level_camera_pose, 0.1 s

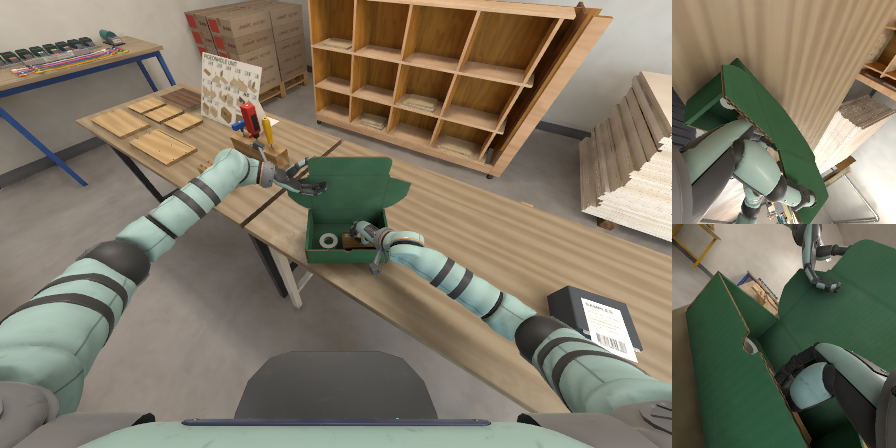R 63 569 401, -22 92 31, -54 -38 75, 4, tips 14 36 102, 18 52 105, 3 52 105. L -45 373 468, 94 -30 16, -31 -95 6, 67, tips 15 1 105, 16 -78 105, 4 -79 105. Base. Head 0 49. Camera 610, 0 78 62, 100 0 0
R516642350478592531446462575004t500500500i500500500m500500500 L489593367594470516469405506067t500500500i500500500m500500500 B500500500 E500500

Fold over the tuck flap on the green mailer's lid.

R516645350478593530446463576034t498469504i500501500m500501500 L489595364594467510469406484066t498499500i501500500
